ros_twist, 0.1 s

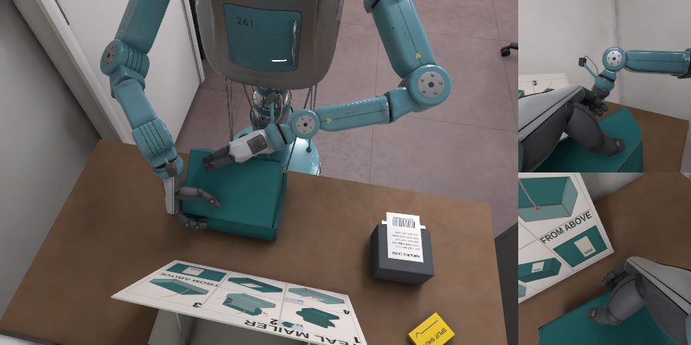R 603 -31 96, -1 82 -57, 54 -48 -69, 48, tips 15 15 124, 21 78 126, 4 78 125. L 471 -40 147, 0 -75 -66, -83 36 -42, 61, tips 17 -8 125, 21 -84 125, 4 -84 126. Base. Camera 934 186 878, -51 -14 -85, -22 98 -3

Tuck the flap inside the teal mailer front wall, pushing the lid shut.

right_twist: {linear: {x: 0.000, y: 0.000, z: 0.000}, angular: {x: 0.00, y: 0.00, z: 0.00}}
right_gripper: {position: 0.048}
right_thumb: {thumb_x: 0.000, thumb_y: 0.000, thumb_z: 0.000}
right_index: {index_x: 0.000, index_y: 0.000, index_z: 0.000}
right_middle: {middle_x: 0.000, middle_y: 0.000, middle_z: 0.000}
left_twist: {linear: {x: 0.054, y: 0.002, z: -0.040}, angular: {x: 0.00, y: 0.00, z: 0.00}}
left_gripper: {position: 0.060}
left_thumb: {thumb_x: 0.000, thumb_y: 0.000, thumb_z: 0.000}
left_index: {index_x: 0.000, index_y: 0.000, index_z: 0.000}
left_middle: {middle_x: 0.000, middle_y: 0.000, middle_z: 0.000}
cmd_vel: {linear: {x: 0.000, y: 0.000}, angular: {z: 0.00}}
